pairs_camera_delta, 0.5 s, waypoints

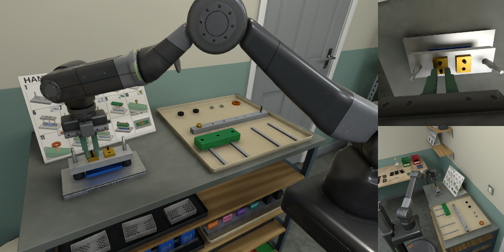R -285 77 669, -2 88 47, 88 -21 42, 14. Base. Camera 499, 3 -88 -48

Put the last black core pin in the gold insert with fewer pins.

position x=+37 y=-73 z=-11 rotation rx=+0.0 ry=-0.2 rz=+0.4 grip=+11 | base forward=+0 left=+0 turn_left=+0.0
